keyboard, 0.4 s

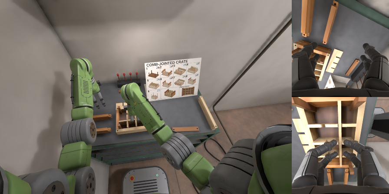R -67 676 334, 1 100 0, 15 0 -99, 16, tips 19 -16 146, 18 16 146, -18 15 147, -18 -16 146. L -307 618 439, 0 100 -1, -46 1 89, 117, tips 18 66 147, 18 -67 147, -18 -67 147, -18 67 147. Base. Head -6 54. Camera 797, 0 81 59, 100 0 0

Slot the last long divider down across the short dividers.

R> d22 r19 s23 L> d76 f17 w44 e13 z3
